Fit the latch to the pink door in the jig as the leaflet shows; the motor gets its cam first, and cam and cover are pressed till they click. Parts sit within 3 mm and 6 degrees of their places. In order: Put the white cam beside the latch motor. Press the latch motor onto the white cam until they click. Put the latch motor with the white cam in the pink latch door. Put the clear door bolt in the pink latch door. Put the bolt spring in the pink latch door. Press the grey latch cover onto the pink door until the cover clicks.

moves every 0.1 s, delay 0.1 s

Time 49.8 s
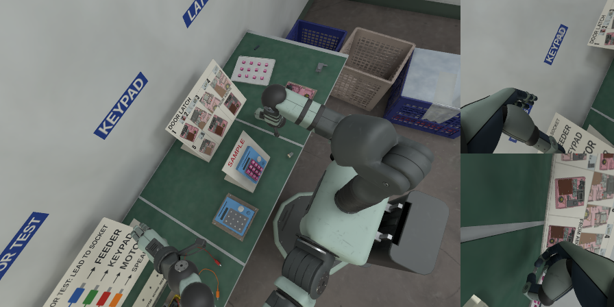C566 R498771408518574565403502525008t514523591i515551592m506537558r491534552e511665356 L411671253450586510565545439081t513510603i518411604m503411605r489410602e473663174

B438507499
B441507500
B446507500
B453506500
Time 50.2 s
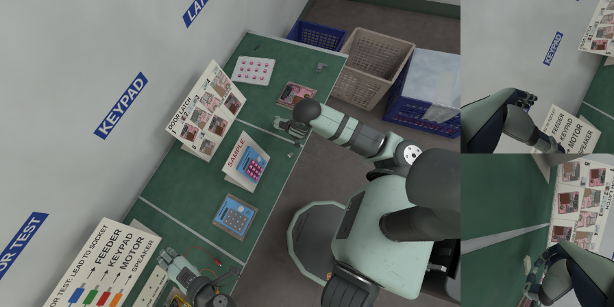C566 R520771392518574565403501525008t514523591i515551592m506537558r491534552e532665341 L433671237450586511565545438081t513510603i518411604m503411605r489410602e494663159

B463505500
Rt501501499 B476503500
B489501499
hold
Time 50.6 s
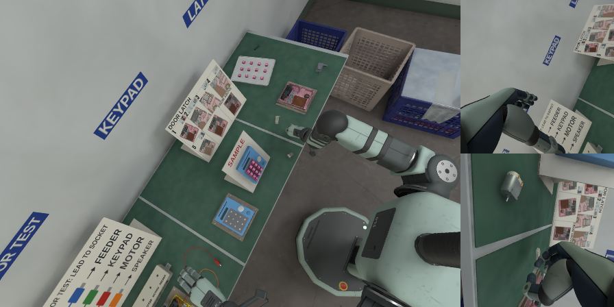C566 R533770381518574565403501525008t515523591i515551592m506537558r491534552e545665330 L447670226450586511564546439081t513510603i518411604m503411605r489410602e507663149

hold
hold
hold
hold
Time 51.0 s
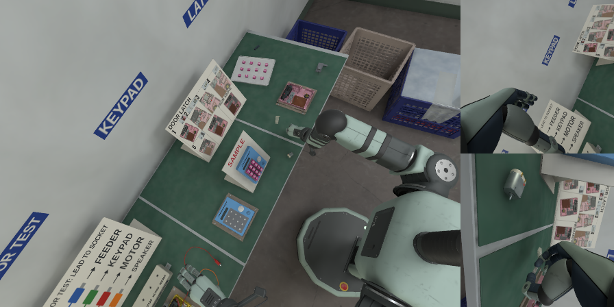C566 R533772382518574564403502526008t516523591i515551592m506537558r491534552e546665330 L445671227450586510565545438081t513510603i518411604m503411605r489410602e507663149

hold
hold
hold
hold
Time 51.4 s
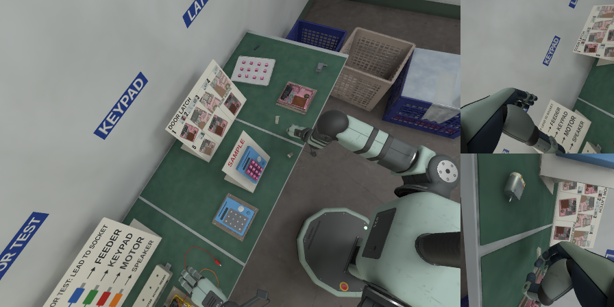C566 R534771382518574565403501526008t516523591i515551592m506537558r491534552e546665330 L447671226450586511564545438081t513510603i518411604m503411605r489410602e508663149

R502502500
R502504500
R501505500
R501506500
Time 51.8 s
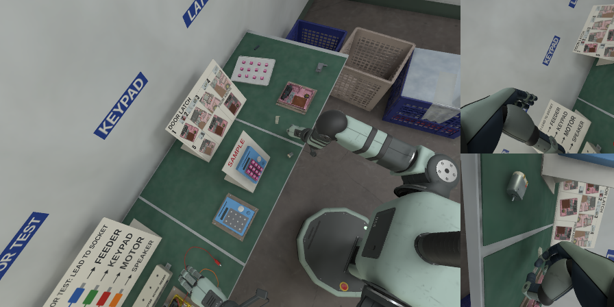C566 R534772382518574565403502526008t516523591i515551592m506537558r491534552e546666330 L446671226450586511565545438081t513510603i518411604m503411605r489410602e508663149

R501506500
R501505500 L502499500
R501505501500500501500
R501505501
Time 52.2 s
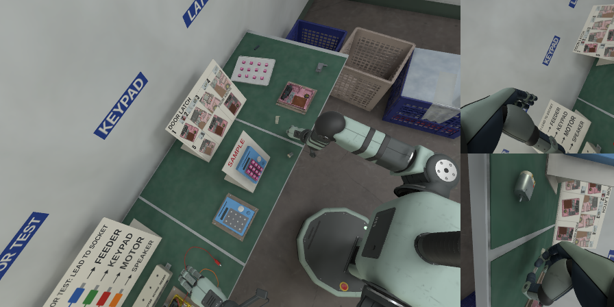C566 R534775382518574565403502526008t516523591i515551592m506537558r491534552e546668331 L446671227450586511565545438081t513510603i518411604m503411605r489410602e508663149

R501505500
R501504500
R501503500
R501502500
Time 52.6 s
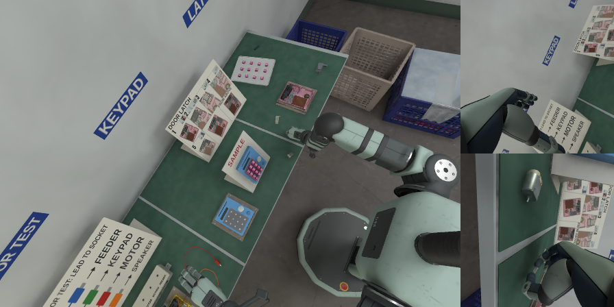C566 R534777382518574565403501526008t516523591i515551592m506537558r491534552e545671332 L447671226450586511564545438081t513510603i518411604m503411605r489410602e508663148

R501502500
R501502500
R501502500
R501502500
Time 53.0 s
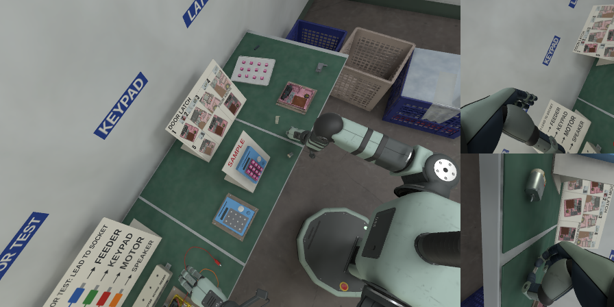C566 R534778382518574565403501526008t516524591i515551592m506537558r491534552e545672332 L446671226450586511565545438081t513510603i518411604m503411605r489410602e508663148

R501499500
hold
hold
hold
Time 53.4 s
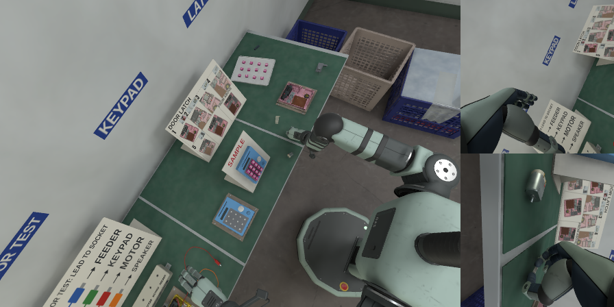C566 R534778382518574565403501526008t515524591i515551592m506537558r491534552e545672332 L446671226450586511565545438081t513510603i518411604m503411605r489410602e508663148

hold
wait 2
Rt499501500i500499499
Rt499500500
Rt500499500i500501500
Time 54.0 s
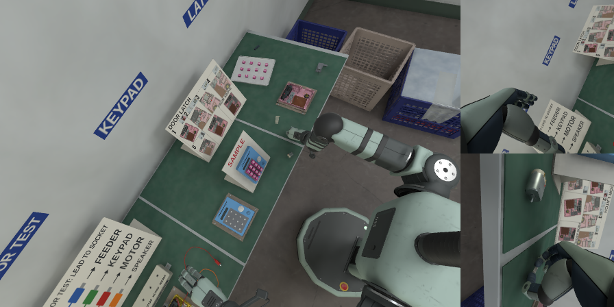C566 R534778382518574565403501526008t515524591i515551592m506537558r491534552e545672332 L446671226450586511564545438081t513510603i518411604m503411605r489410602e508663148

hold
Rt501498500i500501500
Rt500497500i500504500m500500501r500500501
Rt499495500i499507500m500500502r500500502
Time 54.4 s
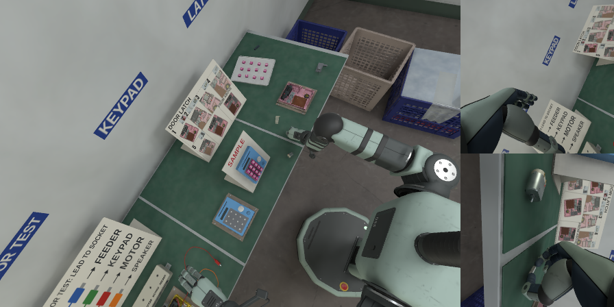C566 R534778382518574565403501526009t515522591i515552592m506537558r491534552e545672332 L446671226450586511565545438081t513510603i518411604m503411605r489410602e508663148

Rt498497500m500500503r500499502
Rt499499500r500499502
hold
R501498500t500501500m499500501
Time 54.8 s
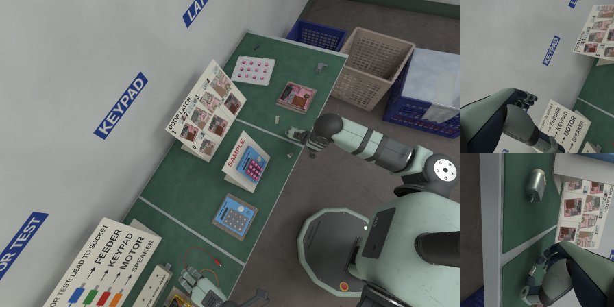C566 R534778382518574565403501526016t514518591i514559592m506537561r491534554e545672332 L446671226450586511565545438081t513510603i518411604m503411605r489410602e508663148

R501495500
R502491500499500500500i500500499m500500501
R505485502492499502500
R508481504485498504500
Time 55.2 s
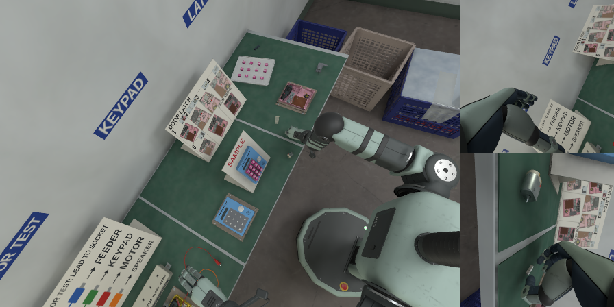C566 R534776382518575564403501526016t514519591i514559592m505537562r491533555e546670331 L446671226450586511565545438081t513510603i518411604m503411605r489410602e508663148

R510485504481498505500
R510492503481498506500
R509496503482497505500
R508498503484497504500
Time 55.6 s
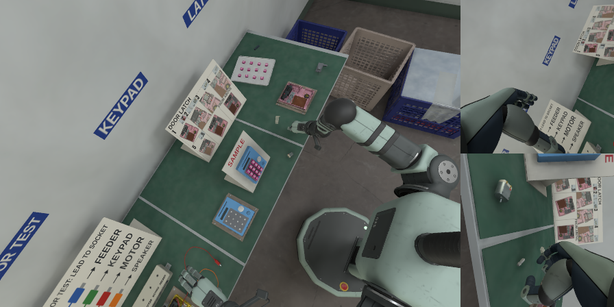C566 R537771382511589544403501523016t514519591i514559591m505537562r491533555e553660337 L447671226450586511564545438081t513510603i518411604m503411605r489410602e508663148

R505499502490498503500
R502499501
hold
hold
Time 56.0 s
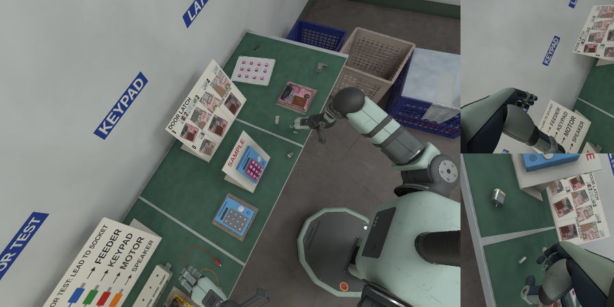C566 R538770383507595530402500520016t514519591i514559591m505537562r491533555e559659344 L447671227450586511564545438081t513510603i518411604m503411605r489410602e508663148

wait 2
Ri500500501
Rt500498503i499503505
Rt500491510i498512511
Rt501479513i498523512
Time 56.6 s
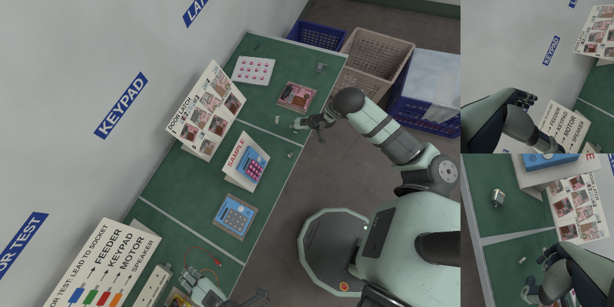C566 R538770383507595530402500520017t514519591i514560593m505537562r491533555e559659344 L447671227450586511564545438081t513510603i518411604m503411605r489410602e508663148

Rt501475509i500523507
Rt500480503i501517501
Rt498490500
Rt498495499
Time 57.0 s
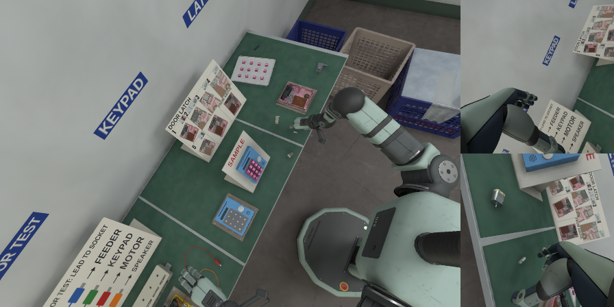C566 R538770383507595530402500520054t515494604i512586604m505537562r491533555e559659344 L447671227450586511564545438081t513510603i518411604m503411605r489410602e508663148

hold
R501498499t499505501i500498501
R500487499500501501500t500509501i500495501
R496475497500502503500t500512501i500492501
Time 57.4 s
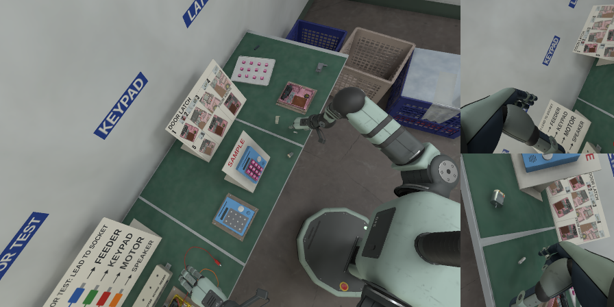C566 R538770383507595530402500520057t513492604i513588604m505537562r491533555e559659344 L447671227450586511564545438081t513510603i518411604m503411605r489410602e508663148

R486470489499506510500t500512500i500490501
R475469482498510516500t500511500i500491499
R468470479498511519500t500511500i500494499
R467472479497512519500i500494499
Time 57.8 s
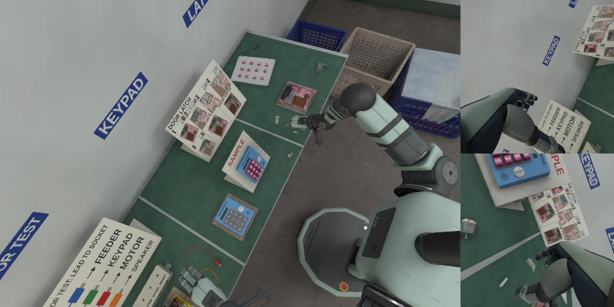C566 R530757377493596528406484531036t513507604i513574606m505537562r491533555e560650340 L447671226450586511564545438081t513510603i518411604m503411605r489410602e508663148

R468470479496512517500t500506500i500493500
R469468480495512514500
R470466480494511512500i500495500
R471466481493510511500t500499500i500499500
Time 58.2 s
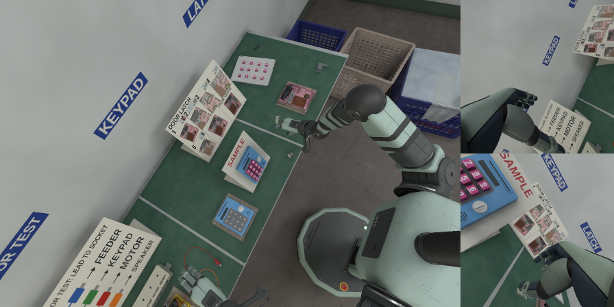C566 R515744368476594525419466549025t513514604i513567605m505537562r491533555e560641332 L446671227450586510565545438081t513510603i518411604m503411605r489410602e508663149

R478472486494509509500t500502500i500497500m500500499r500500499
R486481491496507506500t499500500i500499500m499500500r500500501
R493490496t500502500i500497500r500501500
Rt500503500i500497500m500500499r500501499
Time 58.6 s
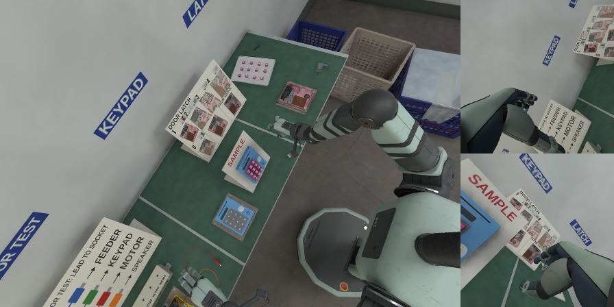C566 R505733362468592521430462560024t512515604i513565605m505537562r491533555e561634323 L446671226450586511565545438081t513510603i518411604m503411605r489410602e508663149

Rt500501500i500498500m501500500r501500500
R502500500r500500501
Rt500499500i500501500m500500501
hold
R501502500 L502501500
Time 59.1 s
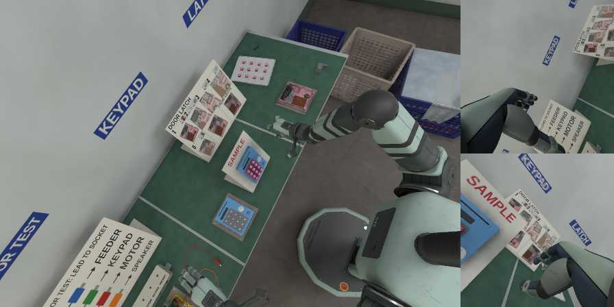C566 R505733362468592521430462560022t513516605i513563605m505537562r491534556e561633322 L446671226450586511564545438081t513510603i518411604m503411605r489410602e508663149

R501508501e499510501 L502507500e499508501
R501516501e500518501 L501516501e499516501
R502523500e499523501 L501523501e500522500
R501525500e497526502 L502525500e500523499
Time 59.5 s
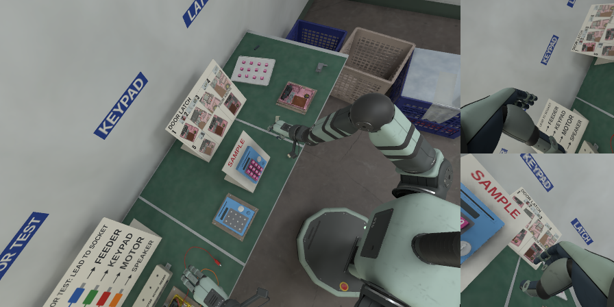C566 R505738362468592521430462560022t513515605i513564605m505537562r491534556e561637322 L446676226450586511565545438081t513510603i518411604m503411605r489410602e508667148

R501524500e497524501 L502523500e500522500
R502521500e499522501 L502520500e499521501
R502517501e501520500 L502516500e499519502
R501511501e503515498 L502511500e499514502
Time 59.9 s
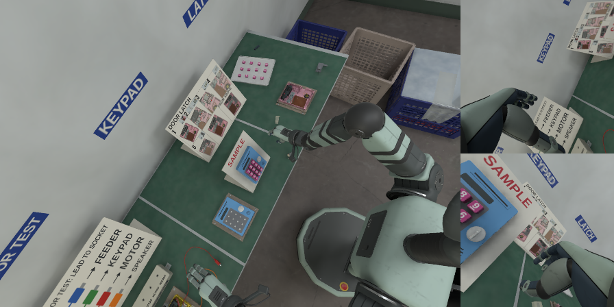C566 R505748362468592521430462560022t513515605i513564605m505537562r491534556e560647323 L447686226450586511565545438081t513510603i518411604m503411605r489410602e508677148

hold
hold
hold
hold
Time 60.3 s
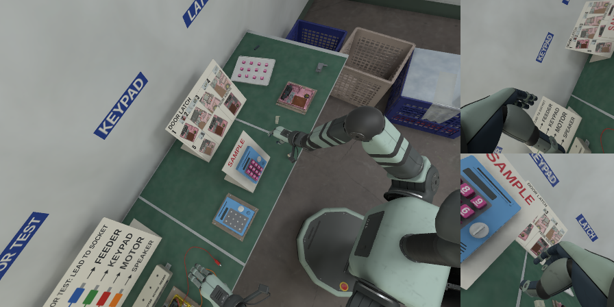C566 R505750362468592521430462560022t513515605i513564605m505537562r491534556e561651322 L447688226450586511564545438081t513510603i518411604m503411605r489410602e508680148

hold
R506504496500502495500
R512509491500505490500
R517512487501508486500
R520514484501510482500
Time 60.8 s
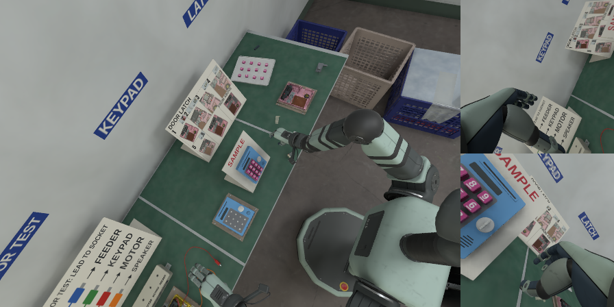C566 R508752360475594522429467562022t513515605i513564605m505537562r491534556e559650318 L447688227450586510565545438081t513510603i518411604m503411605r489410602e508680148

R521513484502510480500e488504478
R521511485503510480500e492505489
R521508485503510480500e494506495
R520505485503510481500e492508497
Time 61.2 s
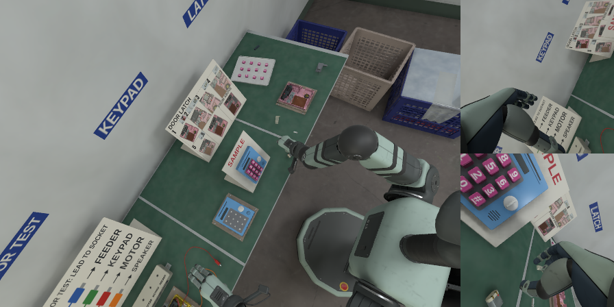C566 R517758353506596527432484572022t513515605i513564605m505537562r491534556e555652309 L446688226450586511565545438081t513510603i518411604m503411605r489410602e508680148

R519508485504509481500e488513500
R518513486503508482500e484520499
R512518492502505489500e485522502
R505519498501502496500e488521509
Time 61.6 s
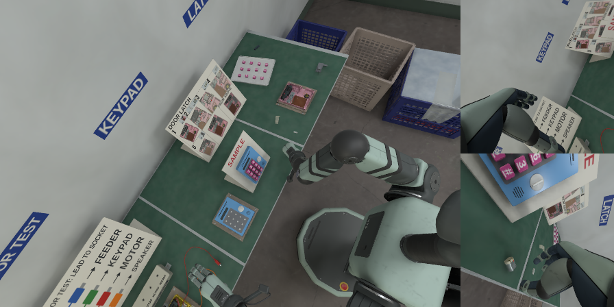C566 R526762347537588529440498580022t513515605i513564605m505537562r491534556e550657308 L447688226450586511564545438081t513510603i518411604m503411605r489410602e508680148

R502512500e493514509
R501504501
hold
hold
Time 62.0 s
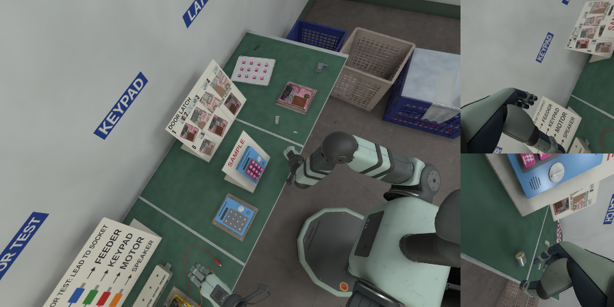C566 R527767347540587529442500581022t513515605i513564605m505537562r491534556e547663311 L447688227450586511564545438081t513510603i518411604m503411605r489410602e508680148

hold
L501499501
hold
hold
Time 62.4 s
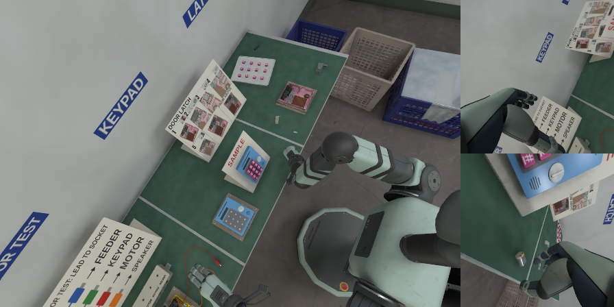C566 R527767347540587529442500581022t513515605i513564605m505537562r491534556e547663311 L446688226450586511565545438081t513510603i518411604m503411605r489410602e508680148

hold
R501500500
R500502502
R499504504500501500500
R498504504
R499503504
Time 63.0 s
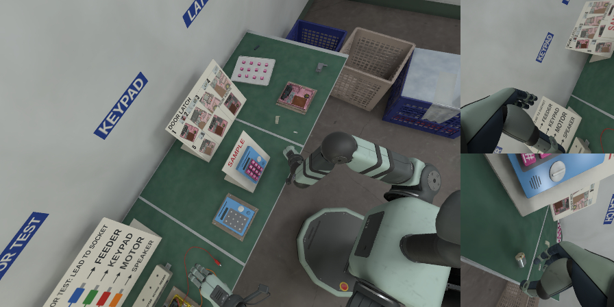C566 R527768347540587529442500582022t513515605i513564605m505537562r491534556e546664312 L446688226450586511565545438081t513510603i518411604m503411605r489410602e508680149

R499503504
R499503504500501500500
R499504504
R499504504
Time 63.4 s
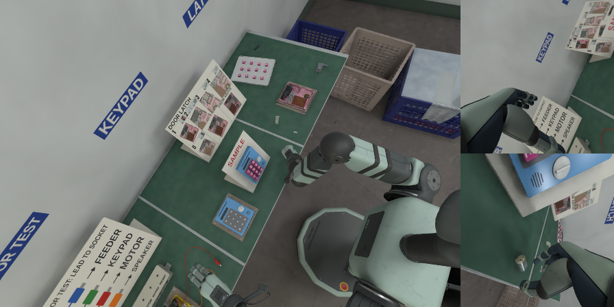C566 R526769349541587529443500582022t513515605i513564605m505537562r491534556e546665312 L446688226450586511565545438081t513510603i518411604m503411605r489410602e508680149

R499504503
R499503503500501500500
R499504503
R499504503
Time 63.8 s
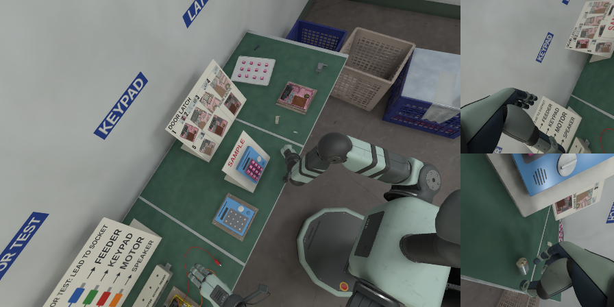C566 R525771350541587528444500583022t513515605i513564605m505537562r491534556e545667313 L446688226450586511565545438081t513510603i518411604m503411605r489410602e508680148

R500505502
R501505501
R501505501
R501505501
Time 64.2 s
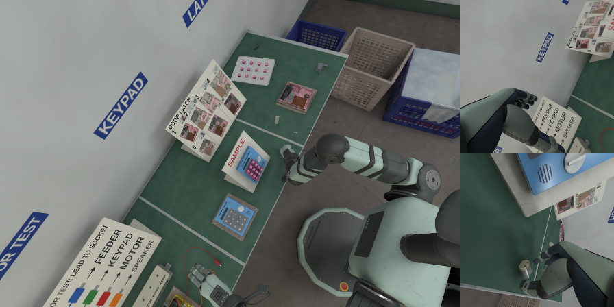C566 R524773351542586528444500583022t513515605i513564605m505537562r491534556e544669313 L446688226450586511565545438081t513510603i518411604m503411605r489410602e508680148

R501504500
R501503500
R501502500
R501502500
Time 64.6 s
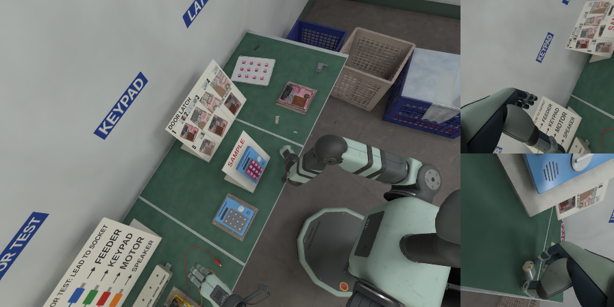C566 R524775351542586528444500583022t513515605i513564605m505537562r491534556e543671314 L446688226450586511565545438081t513510603i518411604m503411605r489410602e508680148

R501503500
R501500500
hold
hold
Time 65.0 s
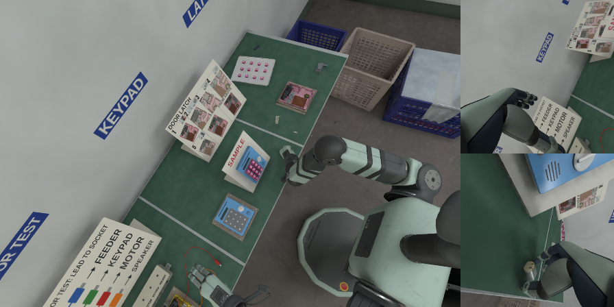C566 R524776351542586528444500583022t512515604i513564605m505537562r491534556e543672313 L447688226450586511564545438081t513510603i518411604m503411605r489410602e508680148

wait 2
R502500501
Rt501500500i500499500
R502499500
R502499500500501501500
Rt500504500i500496500
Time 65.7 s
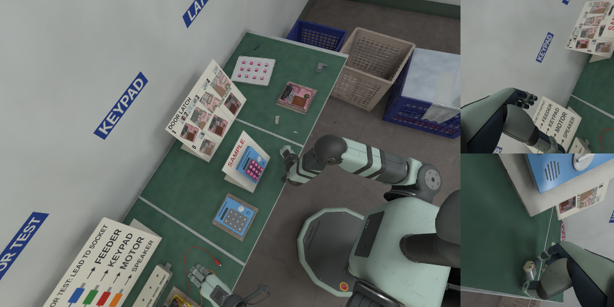C566 R524776351541587528444500583022t513515604i513563605m505537562r491534556e543671314 L446688226450586511565545438081t513510603i518411604m503411605r489410602e508680149

Rt500505500i500495500
R501499500i500495500
Rt500504500i500495500
Rt500504500i500495500
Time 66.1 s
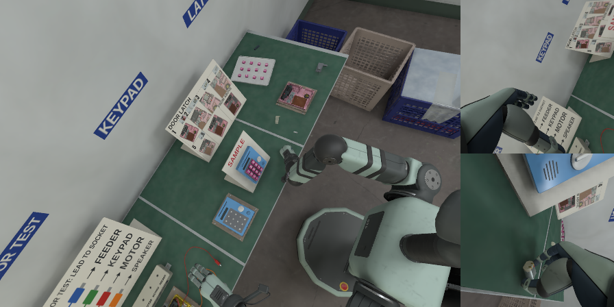C566 R524775351541587528445500583015t513519604i513558606m505537562r491534556e543671314 L446688226450586511564545438081t513510603i518411604m503411605r489410602e508680148

Rt500504500i500494500
Rt500504500i500494500
Rt500504500i500494500
Rt500501499i500497499
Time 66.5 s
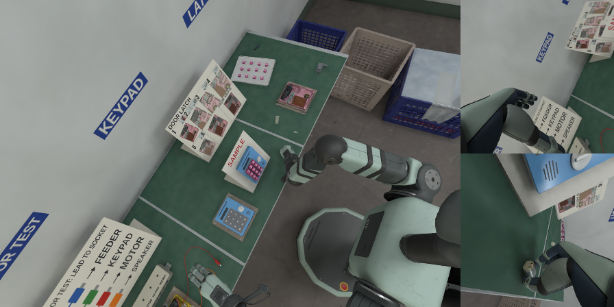C566 R524775351541587528445500583009t513523605i513553606m505537562r491534556e543671314 L446688226450586511565545438081t513510603i518411604m503411605r489410602e508680148

Rt500506498i501494497m500500499r500500499
Rt501510497i502490496m500500497r500500497
Rt501512497i502489497
Rm500500497
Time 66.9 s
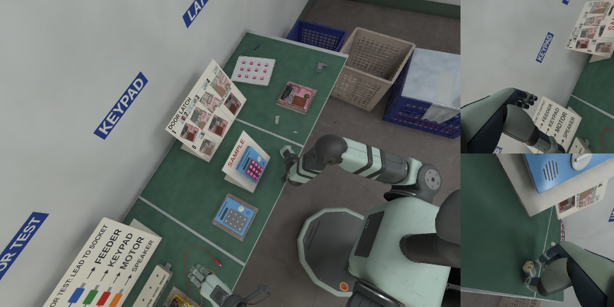C566 R524775351541587528445500583008t513523604i513551605m505537561r491534554e543671314 L446688226450586511565545438081t513510603i518411604m503411605r489410602e508680148

Ri501490497m500500497r500500498
R502497500r500500498
R502492500m500500497r500500498
R501486500
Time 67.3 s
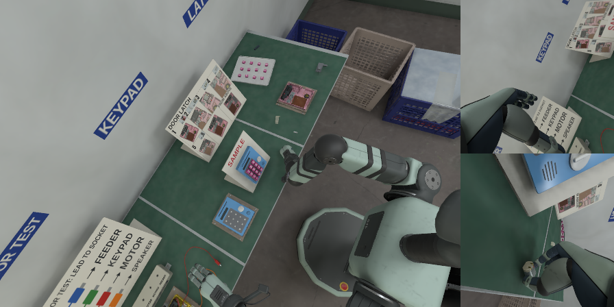C566 R524775351541587528444500583008t513523604i513551605m505537558r491534551e543671314 L446688226450586511565545438081t513510603i518411604m503411605r489410602e508680148

R501482500m500500497r500500498
R502483501
R502487501
R501493500m500501498r500501498
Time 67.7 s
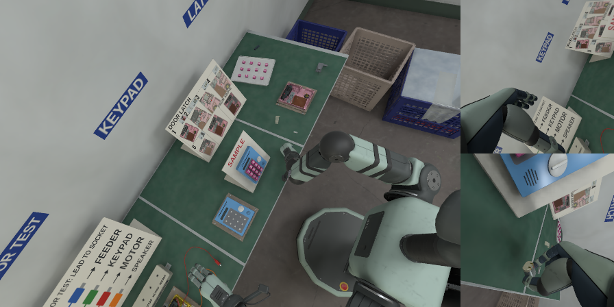C566 R524768351541587528444499583008t513523604i513551605m505537555r491534549e546665313 L447688226450586511564545438081t513510603i518411604m503411605r489410602e508680148

hold
R501499500
hold
Rr500501499
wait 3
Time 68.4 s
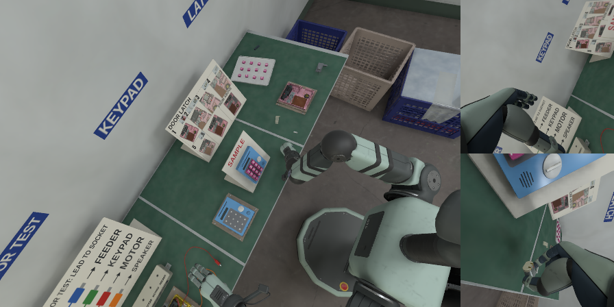C566 R524767351541587528445500583008t513523604i513551605m505538553r491536547e547664313 L446688226450586511565545438081t513510603i518411604m503411605r489410602e508680148

Li499500500m500507500r500502500
Li497500500m500525495r500521501
Li496500500m501545478r501546487
Li496500500m502544461r502550465
Lm501526464r502534455
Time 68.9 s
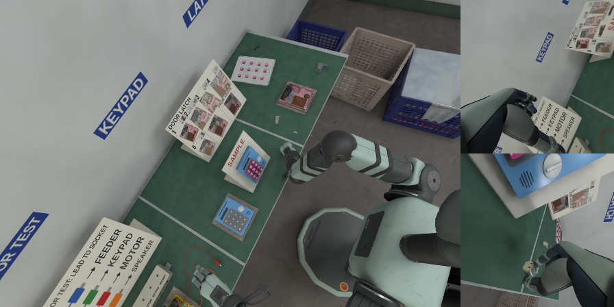C566 R524767351541587528445500583008t513523604i513551605m505538553r491536547e547664313 L446688226450586511565545438069t513510603i515411604m505447593r490445597e508680148

Lm500508482
Lm501501492
Lr500500495
R501497500 L502501503t500498501i500502501
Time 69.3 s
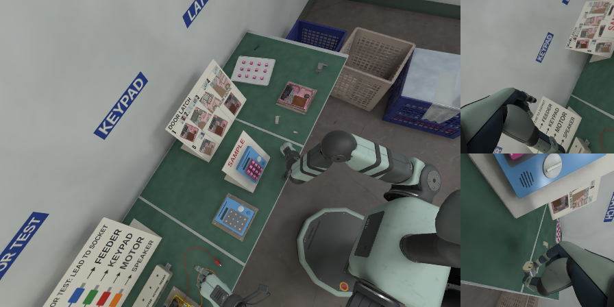C566 R524767351541587528445500583008t513523604i513551605m505538553r491536547e547664313 L446688226450586511565545438060t513511603i513412604m505463564r492467557e508680148

R499486497499498503500 L504507514500503500500t500495501i500505501
R496476492498496506500 L506514526501506499500
R490478482496493514500 L508520537501508499500t500495501i500505499
R483485473495490521500 L509525544501509499500i500505496
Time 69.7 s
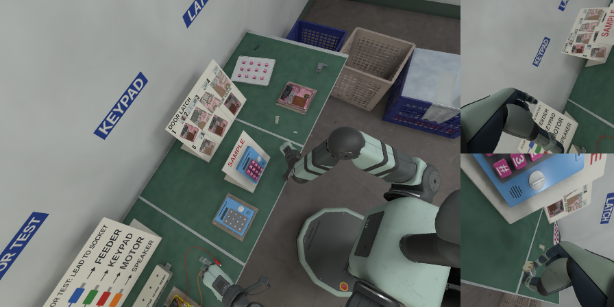C566 R522760348534590528441497581008t513523604i513551605m505538553r491536547e550658312 L448693234451586514561545435054t513507604i513418605m506463563r492467556e506680150

R479489469494489523500 L510527548502510499500i500505494
R475492469494488523500 L510527548502510498500i500504494
R469494468494487523500 L509526547502510498500t500498500i500504494
R464495466494487523500 L508525545501509499500t500498499i500504494
